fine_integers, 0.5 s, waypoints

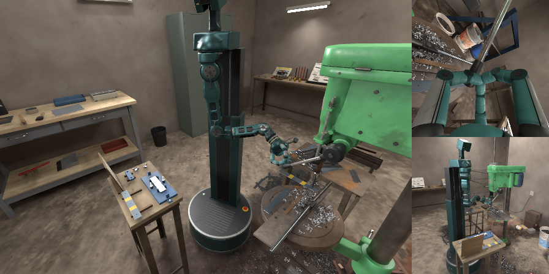R 167 427 946, 88 43 -20, 47 -74 48, 0, tips 0 -3 133, 8 5 134, -8 5 134. Base. Camera 981 446 1503, -77 -43 -47, -47 88 -4
16678,42722,94565,21300,11150,19565,0,0,-312,13341,817,472,13398,-807,466,13398,0,0,0

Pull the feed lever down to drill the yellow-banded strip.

17080,43230,93804,21308,11159,19480,0,0,433,12457,-621,-356,11858,624,-358,11855,0,1,-1
